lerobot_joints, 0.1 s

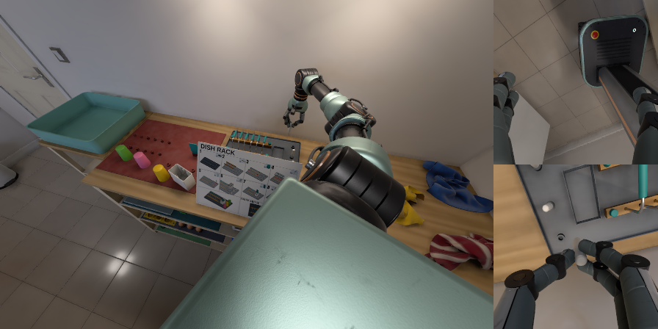R joints 15 71 51 68 -88 -50, 372 -753 1056, 4 0 -100, 97 23 4, 1, tips 0 -8 145, 12 11 146, -12 9 146. L joints -50 14 133 11 -85 90, 145 258 868, -5 -4 -100, -16 -99 4, 126, tips 0 75 145, 12 -74 147, -12 -74 147. Torso joints 846. Base. Head -50 51. Camera 99 -61 1602, 40 -48 -78, -77 -64 0
{"right_j1.pos": 14.8, "right_j2.pos": 71.2, "right_j3.pos": 50.6, "right_j4.pos": 68.0, "right_j5.pos": -88.1, "right_j6.pos": -50.3, "right_grip.pos": 1, "right_thumb_x.pos": 0.0, "right_thumb_y.pos": -8.0, "right_thumb_z.pos": 145.1, "right_index_x.pos": 11.5, "right_index_y.pos": 11.0, "right_index_z.pos": 146.3, "right_middle_x.pos": -11.5, "right_middle_y.pos": 8.6, "right_middle_z.pos": 146.0, "left_j1.pos": -50.0, "left_j2.pos": 13.8, "left_j3.pos": 133.2, "left_j4.pos": 11.5, "left_j5.pos": -85.0, "left_j6.pos": 90.2, "left_grip.pos": 100, "left_thumb_x.pos": 0.0, "left_thumb_y.pos": 75.1, "left_thumb_z.pos": 145.4, "left_index_x.pos": 11.5, "left_index_y.pos": -74.1, "left_index_z.pos": 146.5, "left_middle_x.pos": -11.5, "left_middle_y.pos": -74.1, "left_middle_z.pos": 146.5, "t1.pos": 845.7, "forward.pos": 0.0, "left.pos": 0.0, "turn_left.pos": 0.0, "pan.pos": -50.4, "tilt.pos": 51.0}

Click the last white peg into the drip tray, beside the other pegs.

{"right_j1.pos": 14.6, "right_j2.pos": 71.3, "right_j3.pos": 51.4, "right_j4.pos": 67.9, "right_j5.pos": -88.3, "right_j6.pos": -49.6, "right_grip.pos": 0, "right_thumb_x.pos": 0.0, "right_thumb_y.pos": 1.1, "right_thumb_z.pos": 140.7, "right_index_x.pos": 11.5, "right_index_y.pos": 1.9, "right_index_z.pos": 142.8, "right_middle_x.pos": -11.5, "right_middle_y.pos": 2.6, "right_middle_z.pos": 143.5, "left_j1.pos": -49.6, "left_j2.pos": 14.8, "left_j3.pos": 132.9, "left_j4.pos": 12.3, "left_j5.pos": -85.0, "left_j6.pos": 90.8, "left_grip.pos": 100, "left_thumb_x.pos": 0.0, "left_thumb_y.pos": 75.2, "left_thumb_z.pos": 145.4, "left_index_x.pos": 11.5, "left_index_y.pos": -74.1, "left_index_z.pos": 146.5, "left_middle_x.pos": -11.5, "left_middle_y.pos": -74.1, "left_middle_z.pos": 146.5, "t1.pos": 845.7, "forward.pos": -31.4, "left.pos": -35.6, "turn_left.pos": 1.2, "pan.pos": -50.3, "tilt.pos": 51.0}
